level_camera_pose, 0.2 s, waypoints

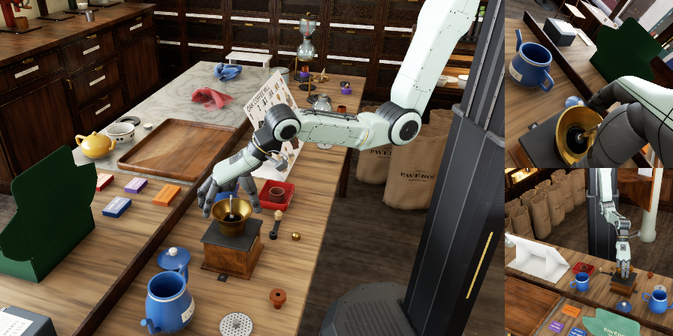R -53 648 872, -1 100 1, -100 -1 -7, 112, tips 20 -10 148, 31 122 150, 8 122 150, -13 48 80. Base. Camera 817, 0 52 86, 100 0 0
R487662468499600501400499493112t500500500i500500500m500500500r500500500 B500500500

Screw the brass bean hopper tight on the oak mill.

R487662468500600500405499468112m500501500
